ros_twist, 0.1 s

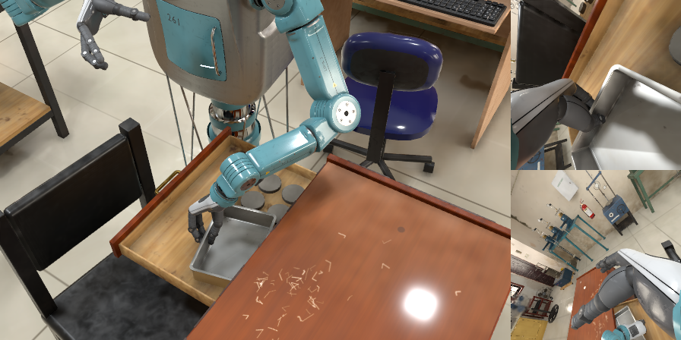R 455 117 539, 12 98 -14, 93 -16 -33, 96, tips 15 -12 123, 21 106 124, 4 106 125. L 460 260 27, 33 23 -91, -19 97 18, 0, tips 16 -41 123, 19 -54 124, 5 -52 125. Camera 1043 832 1110, -56 -40 -72, -56 83 -3

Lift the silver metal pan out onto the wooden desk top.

right_twist: {linear: {x: 0.000, y: 0.000, z: 0.000}, angular: {x: 0.00, y: 0.00, z: 0.00}}
right_gripper: {position: 0.096}
right_thumb: {thumb_x: 0.000, thumb_y: 0.000, thumb_z: 0.000}
right_index: {index_x: 0.000, index_y: 0.000, index_z: 0.000}
right_middle: {middle_x: 0.000, middle_y: 0.000, middle_z: 0.000}
left_twist: {linear: {x: 0.003, y: -0.124, z: 0.041}, angular: {x: 0.00, y: 0.00, z: 0.00}}
left_gripper: {position: 0.000}
left_thumb: {thumb_x: 0.000, thumb_y: 0.000, thumb_z: 0.000}
left_index: {index_x: 0.000, index_y: 0.000, index_z: 0.000}
left_middle: {middle_x: 0.000, middle_y: 0.000, middle_z: 0.000}
